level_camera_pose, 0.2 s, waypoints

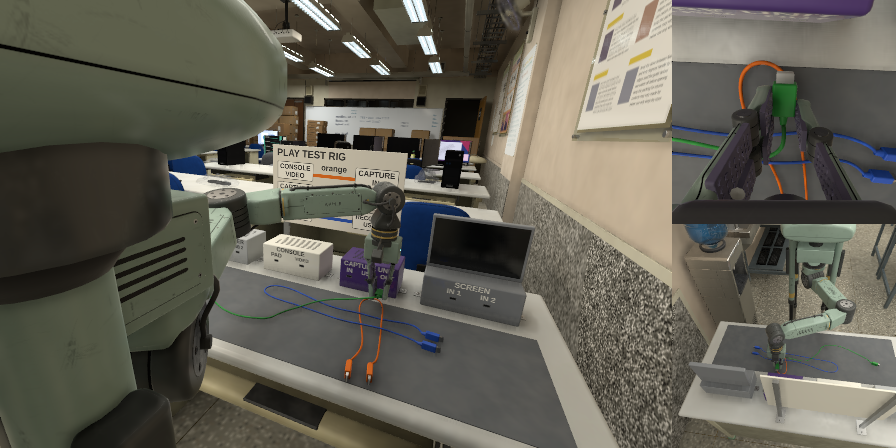R 130 384 710, 1 100 2, 94 -1 -33, 19. Base. Camera 435, 1 28 96, 100 -5 0
R533596428501600502594499467019 B500500500

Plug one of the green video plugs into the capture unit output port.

R534596429501600502594500467011
